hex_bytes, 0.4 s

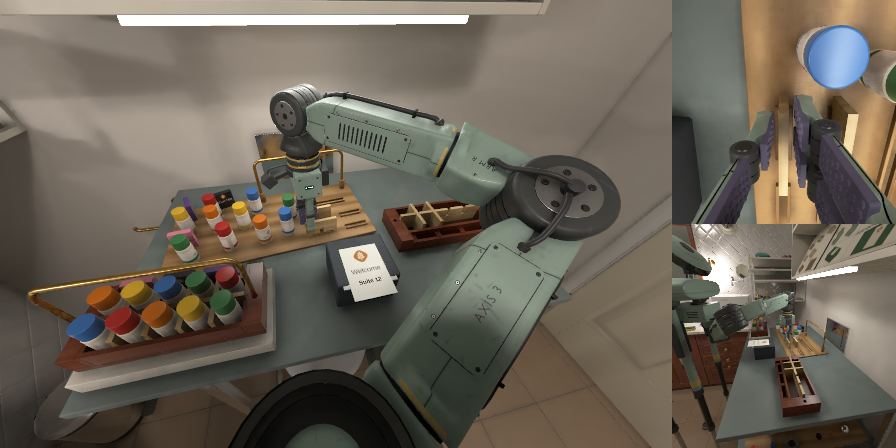R -64 362 400, 0 100 0, -30 0 95, 15. Base. Head -8 43. Camera 420, 0 68 73, 100 0 0

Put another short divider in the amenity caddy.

804801816800800800FF6800800800800800
